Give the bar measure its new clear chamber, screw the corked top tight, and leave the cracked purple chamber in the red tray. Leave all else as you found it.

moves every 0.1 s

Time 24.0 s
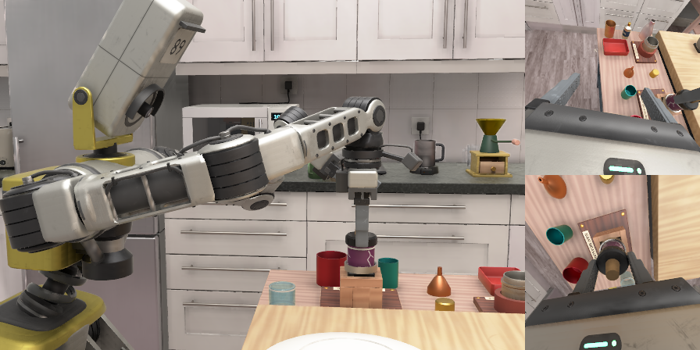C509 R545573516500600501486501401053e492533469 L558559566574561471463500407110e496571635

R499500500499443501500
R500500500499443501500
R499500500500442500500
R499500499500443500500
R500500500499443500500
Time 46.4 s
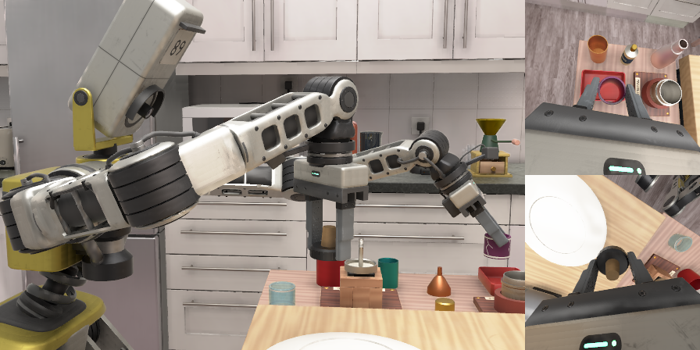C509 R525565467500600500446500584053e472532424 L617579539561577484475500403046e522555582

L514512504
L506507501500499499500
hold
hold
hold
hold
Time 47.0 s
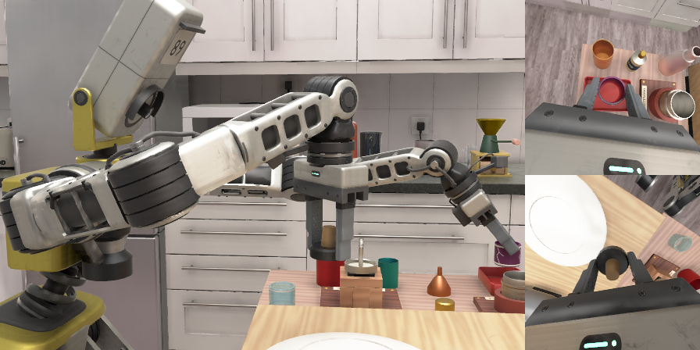C509 R525565467500600500446500584053e472532424 L620583540562577485477500403046e522555579

L500507500
L500514500
L500523501
L500525500
L500520500
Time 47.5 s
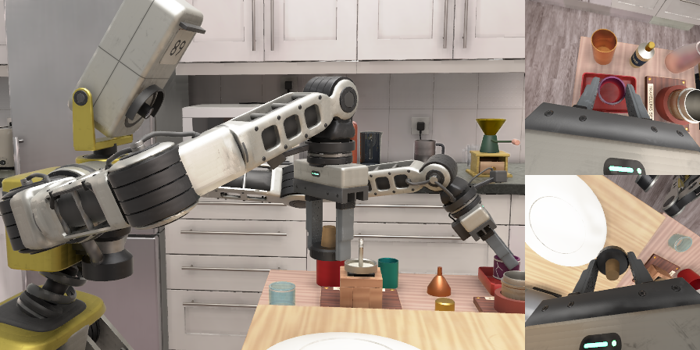C509 R525565467500600500446500584053e472532424 L620591540562577485477500403046e522559580

L500511500500500500511
L500505500
hold
L500500500
hold
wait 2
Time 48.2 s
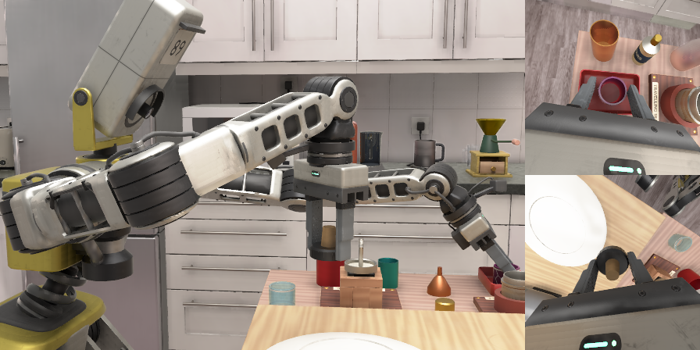C509 R525565467500600500446500584053e472532424 L620594540562577485477500403057e522561580

L498494501
L496487501
L491478503
L485472505500501500516
L476467508500501501500
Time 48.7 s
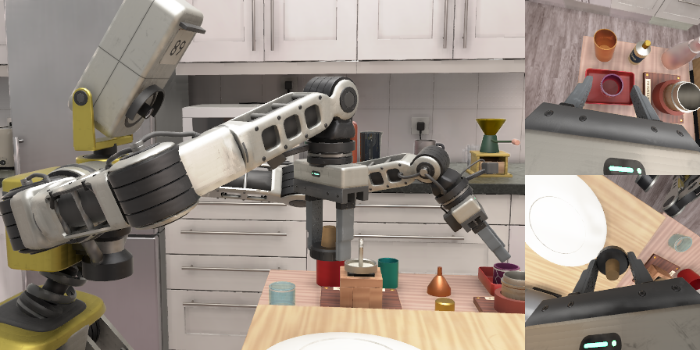C509 R525565467500600500446500584053e472532424 L615584542562577485476500403073e522559586

L468465510501501502500
L460467513501502502500
L454472515500502502500
L451478513500502503500
L449482508501502503500
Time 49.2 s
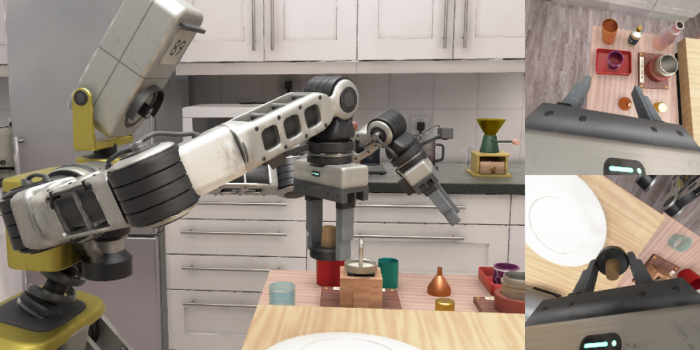C509 R525565467500600500446500584053e472532424 L593569548560579484473500404073e519558604

L447487502501502503500
L446493498501502503500
L444497493e495505510
L443500489501502503500
L443501487e498497505
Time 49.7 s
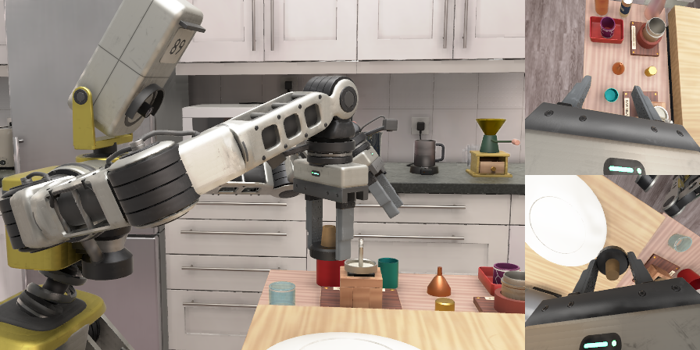C509 R525565467500600500446500584053e472532424 L563566545557581483470501405073e515559613

L443501488500502503500e498486506
L443501488500502503500e498476507
Re500501500 L443502487501502503500e499470504
L445504484501502503500e501469498
L448507481501502503500e503467489
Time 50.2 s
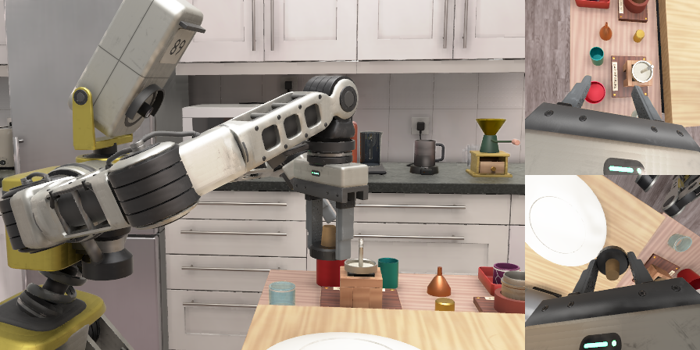C509 R525564467500600500446500584053e472532424 L534567538553583482467501406073e514547615

L452514476500502503500e506473479
L455519472500502503500e510481470
L460523469e512486461
L465525469501501502500e512492455
L473525472501501502500
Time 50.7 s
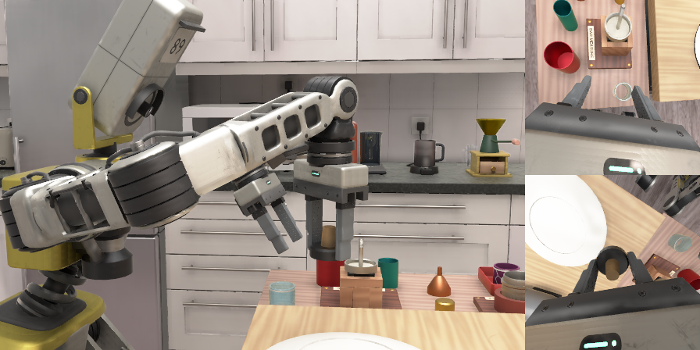C509 R525565467500600500446500584053e472532424 L513578523550585482465501406073e519537598

L481522477500502502500
L489516485
L495511492
L499506496
hold
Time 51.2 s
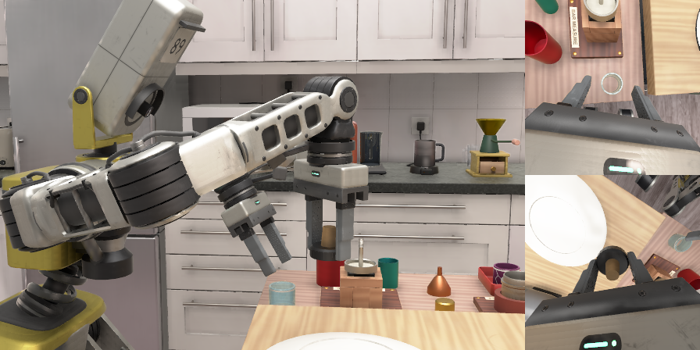C509 R525565467500600500446500584053e472532424 L509584517549585481464500407073e521540587

hold
hold
L501505500
L503512499
L505522497
L506527496
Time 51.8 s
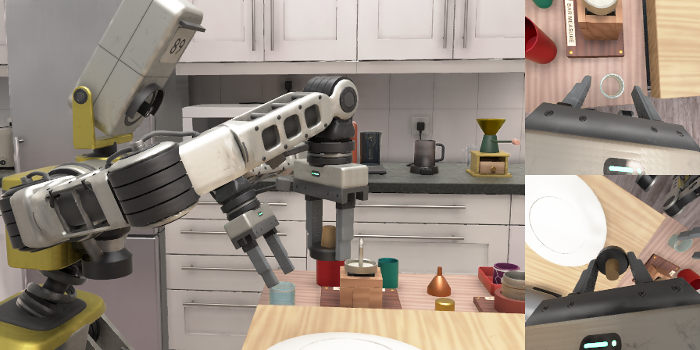C509 R525565467500600500446500584053e472532424 L510591516548585481463500407073e522544588

L505524496
L504516498
L502508499
L500503500
hold
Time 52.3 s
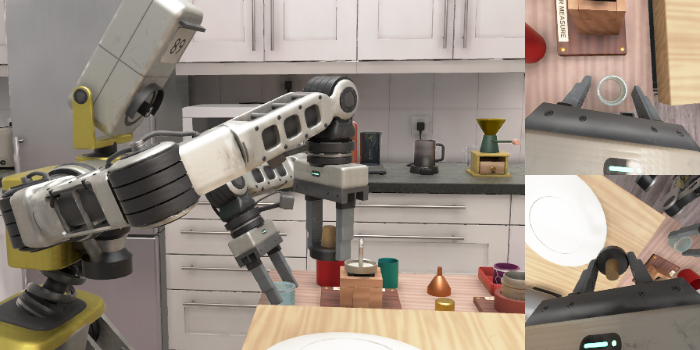C509 R525565467500600500446500584053e472532424 L512597515548585481463500407073e522548587

L500500500500500500471
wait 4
L500500500500500500497
hold
L500500500500500500497
L500500500500500500497
L500499500500500500495
L500494500
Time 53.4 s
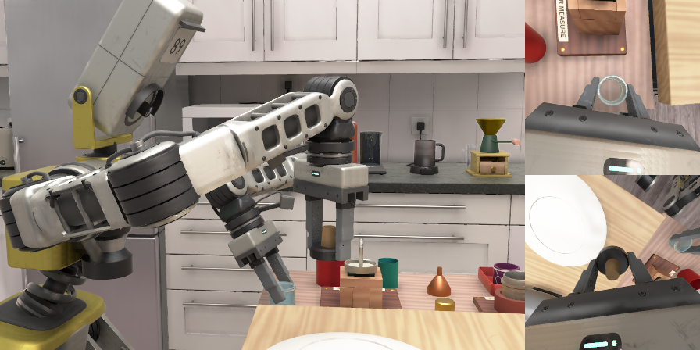C509 R525565467500600500446500584053e472532424 L512597515548585481463500407046e522548587

L500487500
L502477500500502500500
L506468500500503500500
L513461500500505501500e495477513
L521457499500507501500
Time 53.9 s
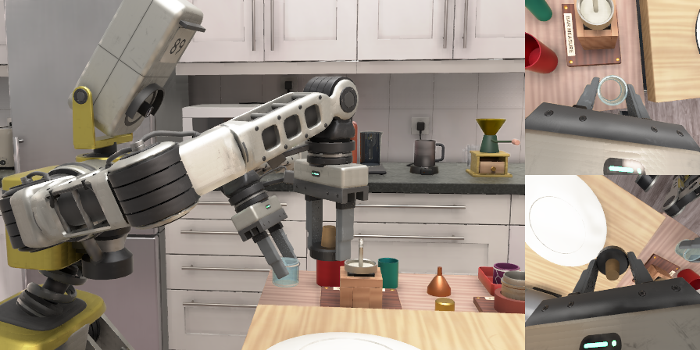C509 R525565467500600500446500584053e472532424 L513586515548585479460500408046e521541591

L529457498500509500500
L536461499500509500500
L542468499500508500500
L544476500499507499500
L541485499499505499500
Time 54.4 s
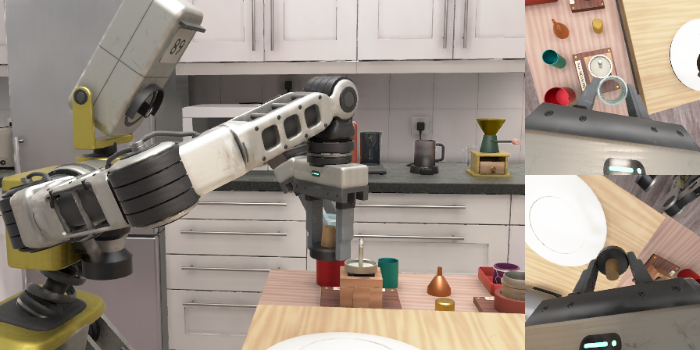C509 R525565467500600500446500584053e472532424 L534565514543586472446499416046e519536599

L536492500500503499500
L526498500
L517501500
L508501500
hold
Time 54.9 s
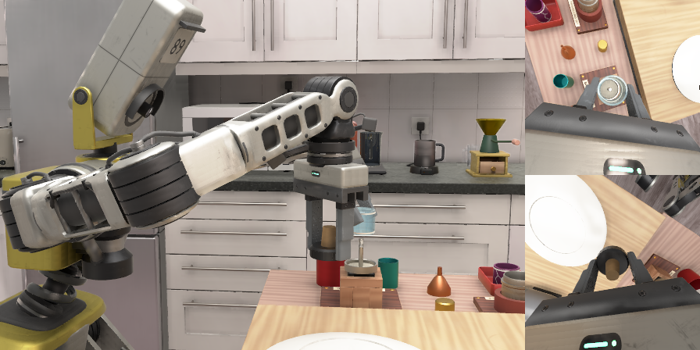C509 R525565467500600500446500584053e472532424 L546563515543585471444500417046e519537599

L500500500
hold
L500501500
L500507500
L500514500
L500522500
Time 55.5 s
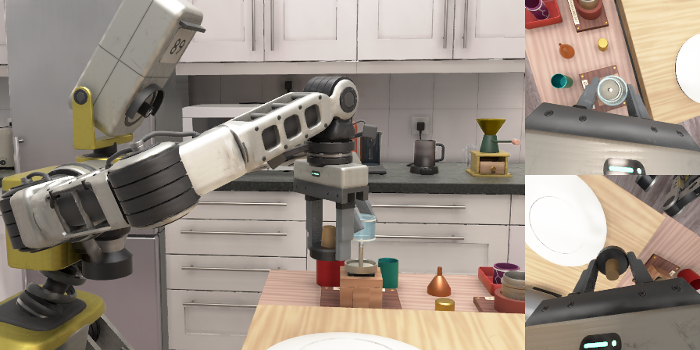C509 R525565467500600500446500584053e472532424 L546567515543585471444500417046e519539600

L499528499
L500527499
L500521500
L500513501
L500508501500500500520
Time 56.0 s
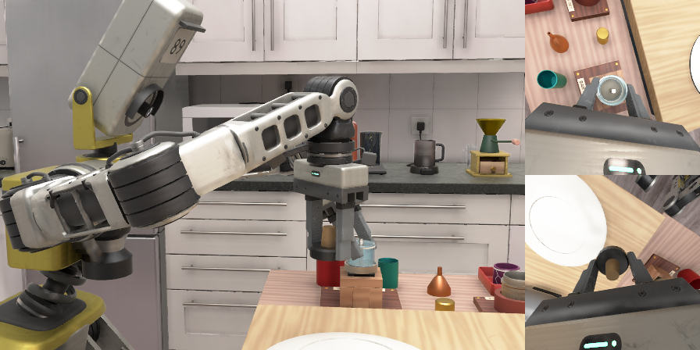C509 R525565467500600500446500584053e472532424 L546578515543585471444500417049e520545601

L500503500
hold
hold
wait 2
L499494500
R500500501 L497487502
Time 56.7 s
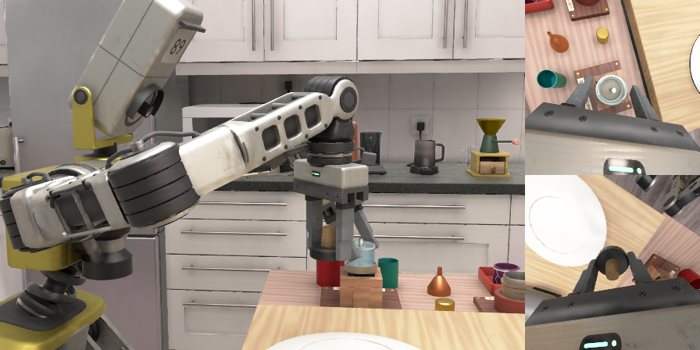C509 R525565467500600500446500584053e472532424 L546578515543585471444500417066e520545601

R502500507 L496478507e497486506
R506500515 L496472514
R512501528500501500500 L498472525
R516502540500502500500 L500476535
R519502549500503500500 L504484546
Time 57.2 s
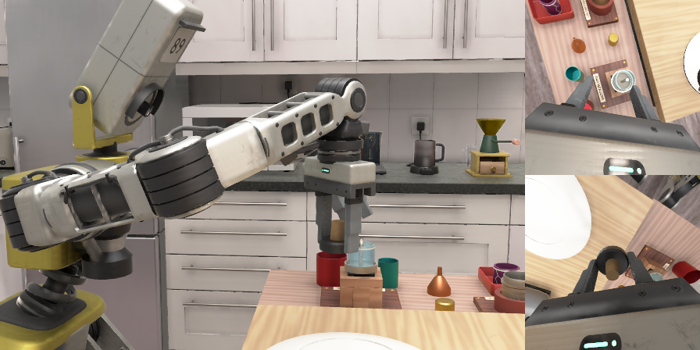C509 R531565481499600500447500585053e478531432 L545564527543585471444500417066e516539609

R521502552 L506490552
R522502553500502499500 L507494556
R521502553 L507494557
R520502550 L507494557
R518502545 L507495555
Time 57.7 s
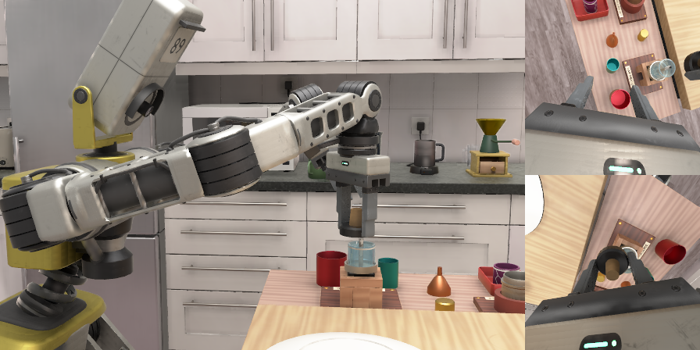C509 R541566508500600500450500586053e489530458 L548560557543585471444500417066e502543632

R513502533 L507495550
R508501521 L506495542
R504500509 L504497530
L503498519500500500500
L501499509
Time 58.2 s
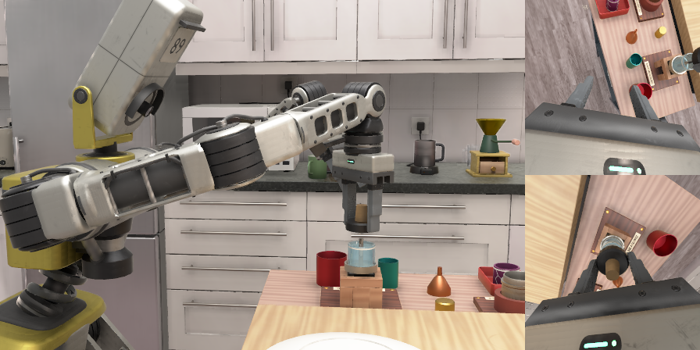C509 R544567516500600500450500586053e491530471 L551559574543585471444500417066e491545642

hold
hold
hold
R500504500
R500508500
R500511500
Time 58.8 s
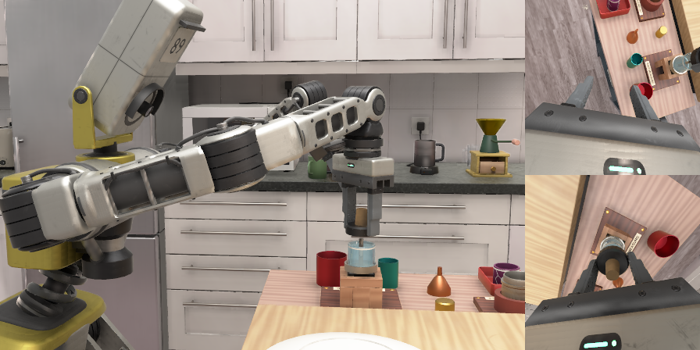C509 R544568516500600500450500586053e491530470 L551559574543585471444500417066e490546643

R500512500
R500510500
R500506500
R500503500
hold
hold
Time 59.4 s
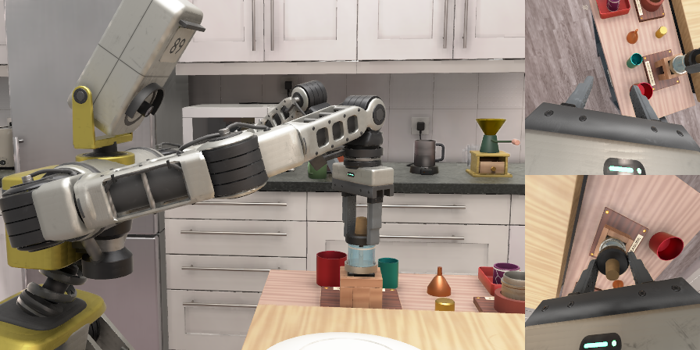C509 R544572516500600500450500586053e492532469 L551559574543585471444500417066e490545643

R500501500500524500500
R500501500500547500500
R500501500500557500500
R500501500500557500500e498495500
R500501500500557500500 Le499497500
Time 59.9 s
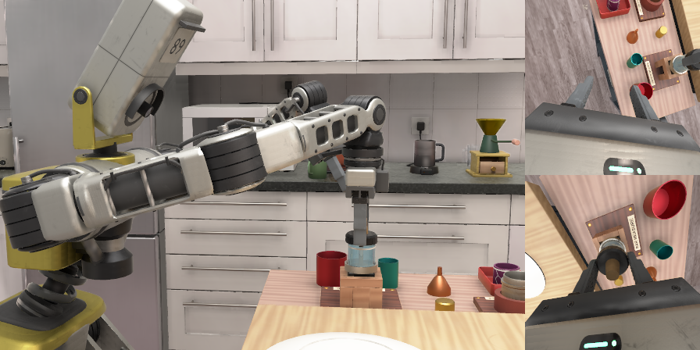C509 R544572516500600500532500595053e491531469 L550559574543585471444500417066e490546642

R500501500500557500500 L501500500
R500501500500557500500
R500501500500557500500
R500501500500557500500 L500500500
R500501500500557500500
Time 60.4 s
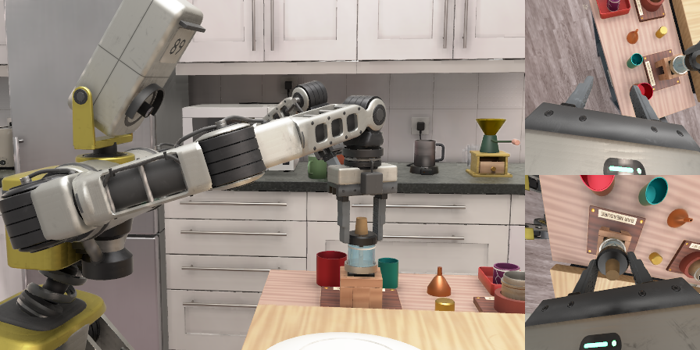C509 R544572516500600500598500521053e491529469 L551559574543585471444500417066e490545643

R500501500499558500500
R500501500499558500500
R500501500500557500500
R500501499500557500500
R500501499500557500500
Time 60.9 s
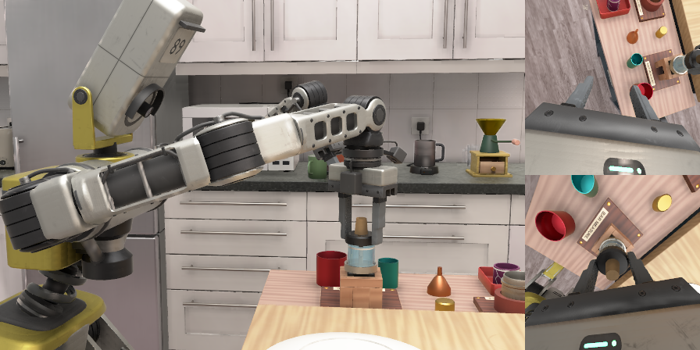C509 R544572516500600501574500433053e490528469 L551559574543585471444500417066e490545643

R500501500499557500500
R500501500499557500500
R500501500500558500500
R500501500500558500500
R500501500500557500500
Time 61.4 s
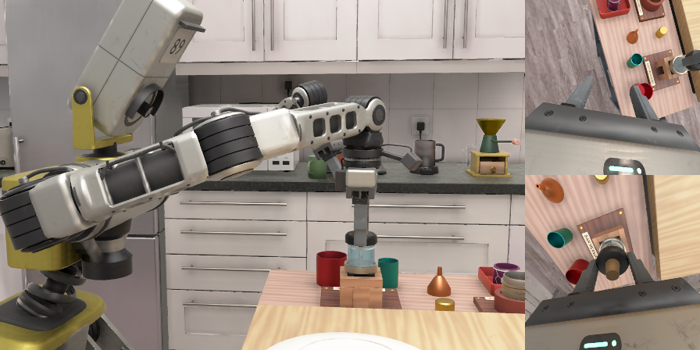C509 R544572516500600500479500402053e490526470 L551559574543585471444500417066e490545643

R500501500500557500500e498493502
R500501500500557500500
R500501500500557500500
R500501500500557500500
R500501500500557500500
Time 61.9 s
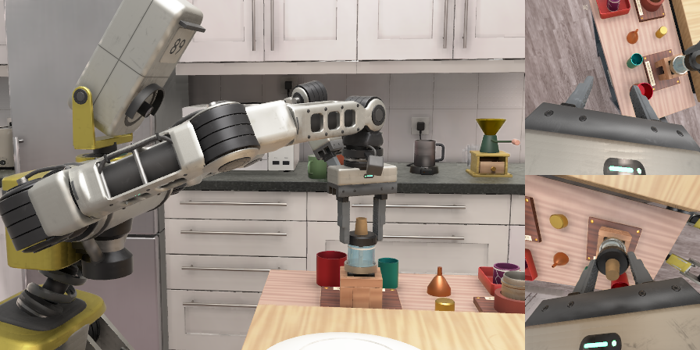C509 R544573516500600500402500479053e488523470 L551559574543585471444500417066e490545643

R500501500500557500500
R500501500500558500500
R500501500500554500514
R501501500500534500500
R501501500500513500500
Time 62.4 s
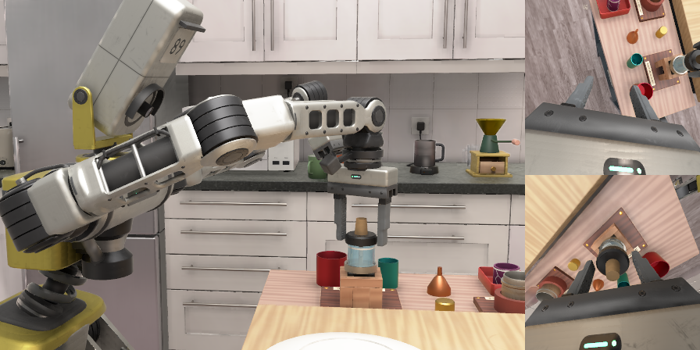C509 R545573516500600500418500558067e488521471 L551559574543585471444500417066e490545643

R500500500
R500500500500496500500
R500499500500476500500
R500500500500455500500
R500500500500445500500
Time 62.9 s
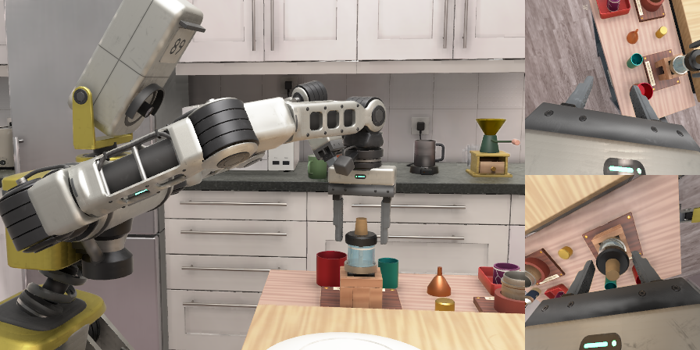C509 R545573516500600500402500519067e488521471 L551559574543585471444500417066e490545643

R500500500500443500500
R500500500500443500500
R500500500500443500500
R500500500500443500500
R500500500500443500500
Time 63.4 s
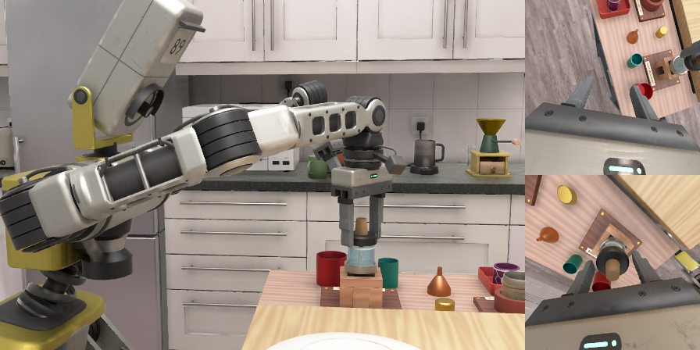C509 R544573516500600500434500425067e489525470 L551559574543585471444500417066e490545643

R500501500500443500500
R500500500500443500500
R500500500500443500500
R500500500500443500500
R500500500500443500500
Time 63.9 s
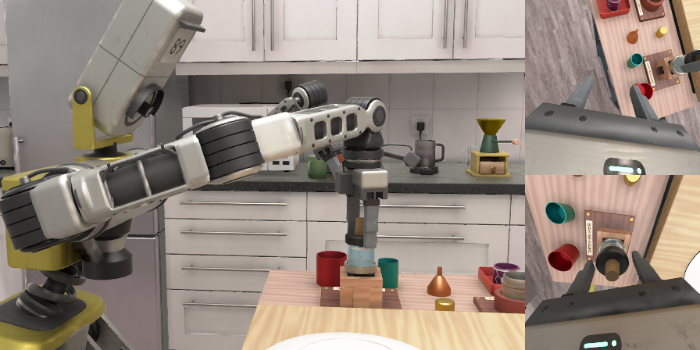C509 R544573516500600500522500402067e490527469 L551559574543585471444500417066e490545643

R500500500500442500500
R500500500500442500500
R500500500500443500500
R500500500500443500500
R500500500500443500500e501500501
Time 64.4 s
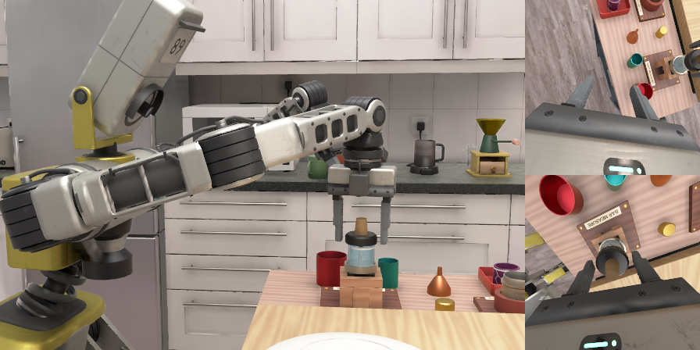C509 R544573516500600500598500481067e491529469 L551559574543585471444500417066e490545643

R500500500500443500500
R500500500500443500500
R500500500500443500500
R500500500500443500500
R500500500500443500500
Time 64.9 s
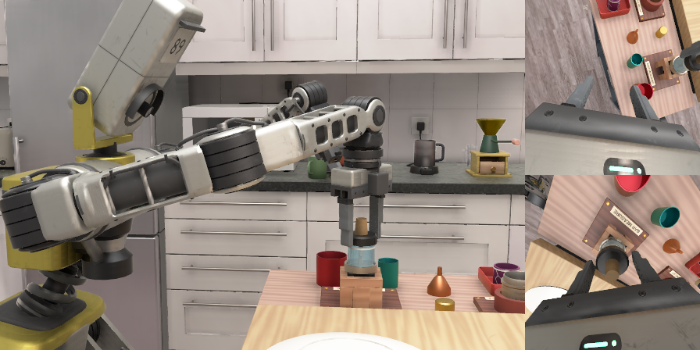C509 R544573516500600500566500575067e491530469 L551559574543585471444500417066e490545643

R500500500500443500500
R500500500500443500500
R500500500500442500500
R500500500499442500500
R500500500499447500500
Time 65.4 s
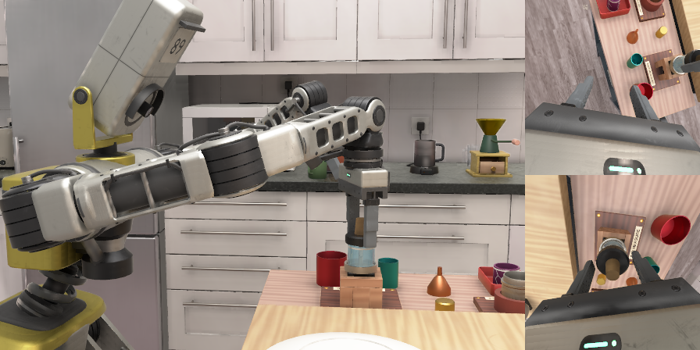C509 R544573516500600500468500595067e492532469 L551559574543585471444500417066e490545643

R500500500500466500500
hold
hold
R500500501500500500460
R500500500500500500460
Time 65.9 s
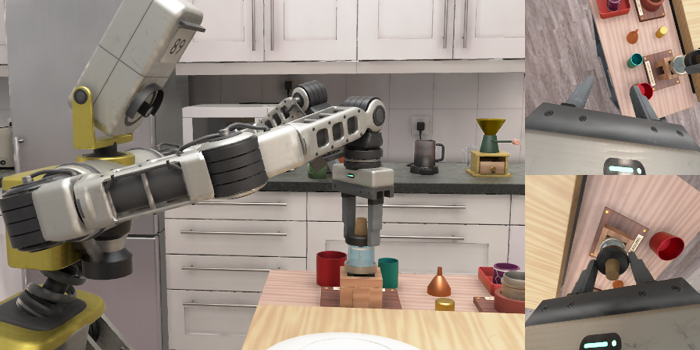C509 R544573516500600500450500586053e492532469 L551559574543585471444500417066e490545643

R500500500500500500460
R500500500500500500490
R500500500500500500490
R500500500500500500490
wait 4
R500500500500524500500
R500500500500547500500
R500501500500556500500
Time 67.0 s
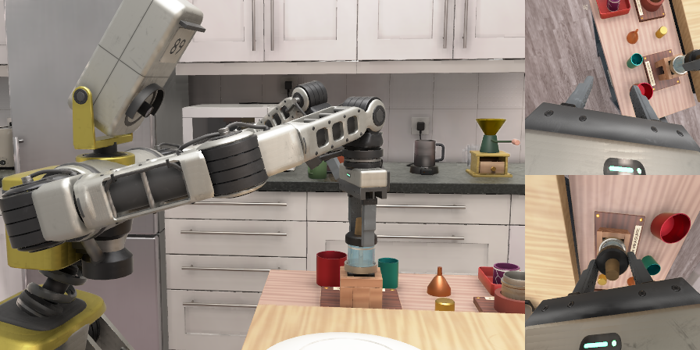C509 R544573516500600500491500600053e492532469 L551559574543585471444500417066e490545643

R500501500500557500500
R500500499500557500500
R500500499500557500500
R500500500500557500500
R500500500500558500500
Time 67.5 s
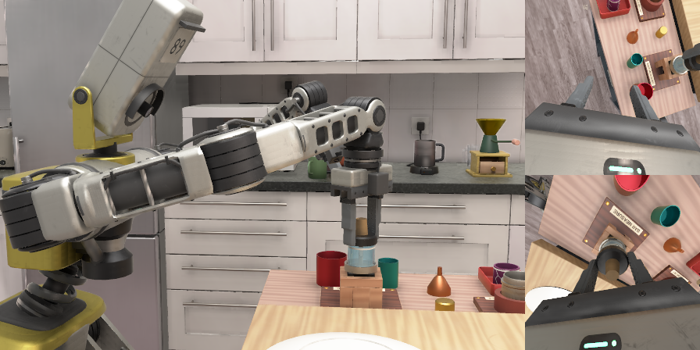C509 R544573516500600500575500567053e491531469 L551559574543585471444500417066e490545643

R500500500500558500500e498494500
R500501500500557500500
R500501500500557500500
R500501500500557500500
R500501500500557500500
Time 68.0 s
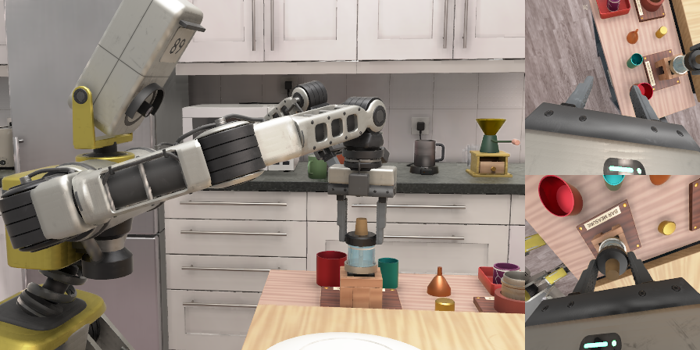C509 R544573516500600500591500459053e491529469 L551559574543585471444500417066e490545643

R500501500500557500500
R500501500500557500500
R500501500500558500500
R500501500499558500500
R500501500499557500500
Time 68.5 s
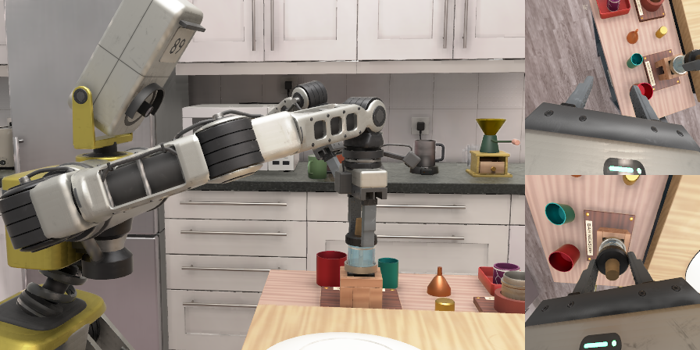C509 R544573516500600500510500400053e490527469 L551559574543585471444500417066e490545643

R500501500500557500500
R500501500500557500500
R500501500499557500500
R500501500499557500500e497492503
R500501500499558500500
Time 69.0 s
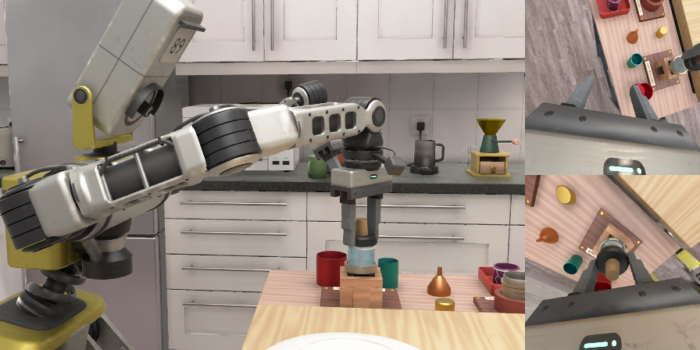C509 R544573516500600501419500441053e489524470 L551559574543585471444500417066e490545643

R500501500499558500500
R500501500499557500500
R500501500499557500500
R500501500500557500500
R500501499500553500514
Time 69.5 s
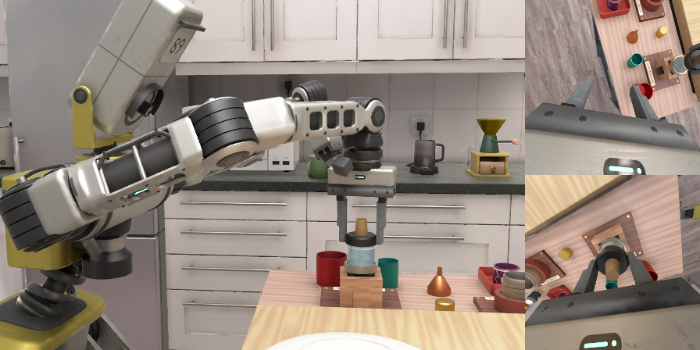C509 R544573516500600501408500540054e488521471 L551559574543585471444500417066e490545643

R500501500500534500500
R500500500500513500500
R500499500
R500499500500496500500
R500500500500477500500
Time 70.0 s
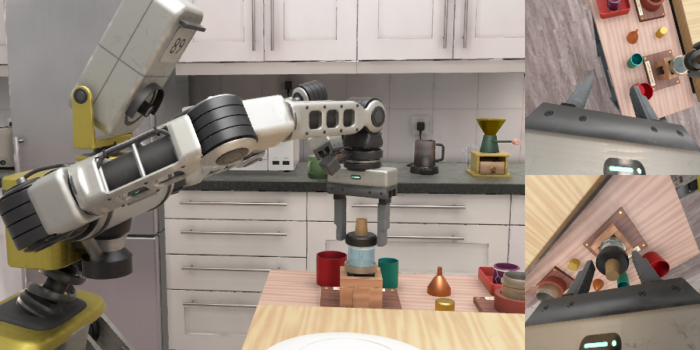C509 R544573516500600500415500553067e488520471 L551559574543585471444500417066e490545643

R500500500499456500500
R500500500500445501500
R500500500500443500500
R500500500500442500500
R500500500500442500500
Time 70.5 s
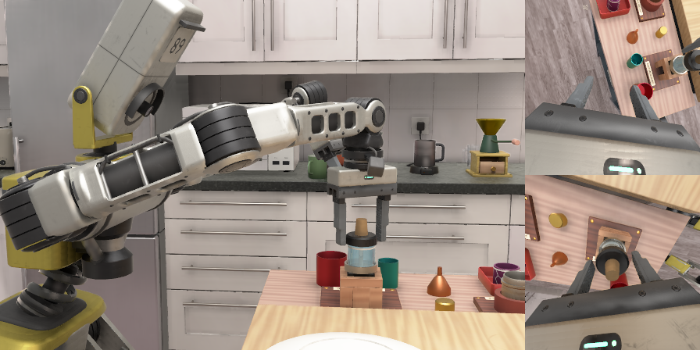C509 R544573516500600500410500457067e489523470 L551559574543585471444500417066e490545643

R500500500500443500500
R500500499500443500500
R500500500500443500500
R500500500500443500500
R500500500500443500500
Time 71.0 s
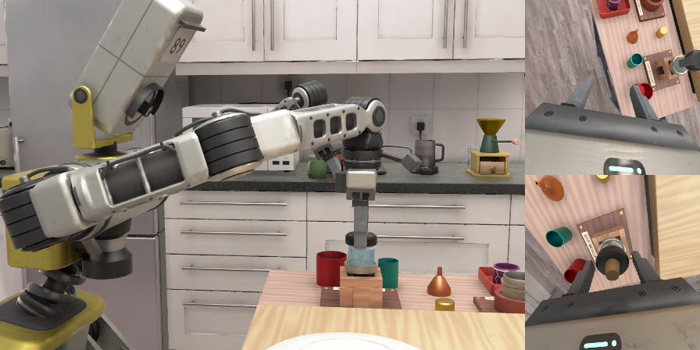C509 R544573516500600500491500400067e490526469 L551559574543585471444500417066e490545643

R500500500500443500500
R500500500500443500500
R500500500500443500500
R500500500500443500500
R500500500500443500500
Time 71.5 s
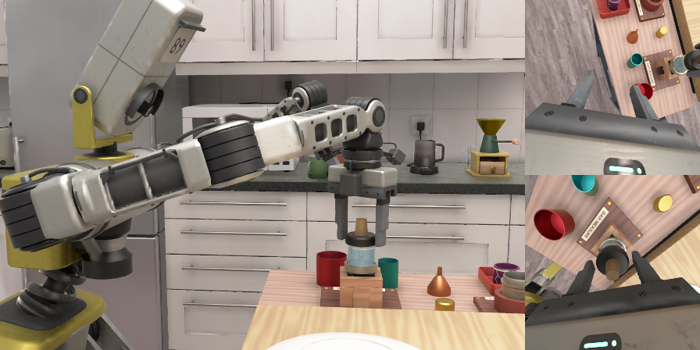C509 R544573516500600500582500442067e491529469 L551559574543585471444500417066e490545643

R500500500500443500500
R500500500500443500500
R500500500500442500500
R500501500500442500500
R500500500500443500500
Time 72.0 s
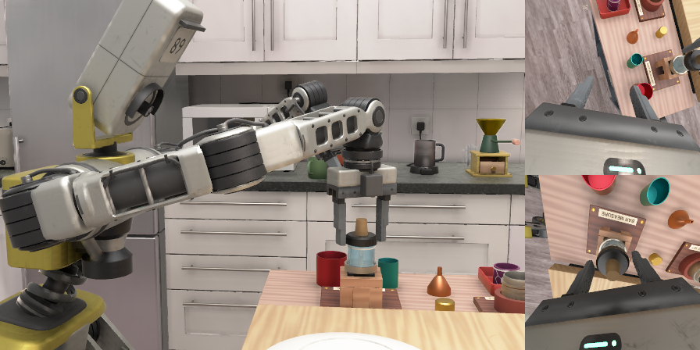C509 R544573516500600500591500542067e491531468 L551559574543585471444500417066e490545643

R500500500500443500500
R500500500500443500500
R501500500499443500500
R500500500499443500500
R500500500500443501500
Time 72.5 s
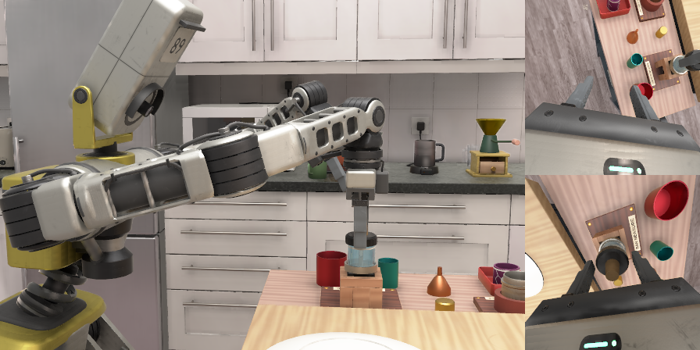C509 R544573516500600500520500598067e492532469 L551559574543585471444500417066e490545643

R500500499500443501500
R500500500500446500500
R500500501500466500500
R500500500500487500500
hold
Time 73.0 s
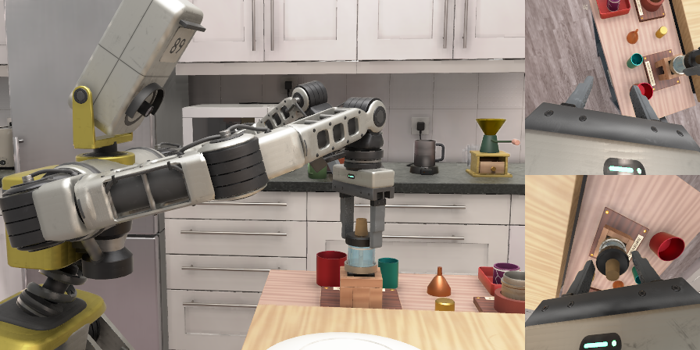C509 R544573516500600500450500586067e492533469 L551559574543585471444500417066e490545643

R500500500500500500460
R500500500500501500460
R500500500500500500460
R500500500500500500490
R500500500500500500490
R500500500500500500490
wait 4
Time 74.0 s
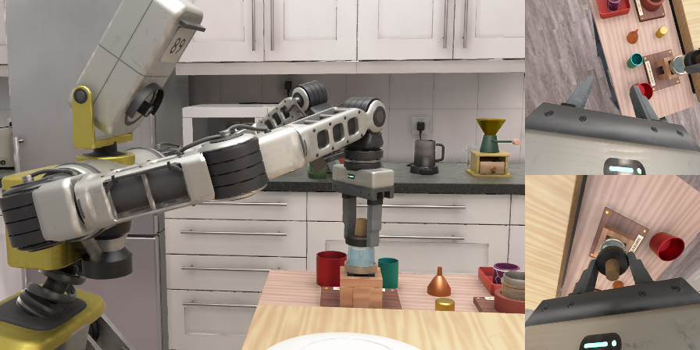C509 R544573516500600500450500586052e492533469 L551559574543585471444500417066e490545643

R500500500500523500500
R500500500500547500500
R500500500500557500500
R500500500500557500500e498494500
R500500500500557500500
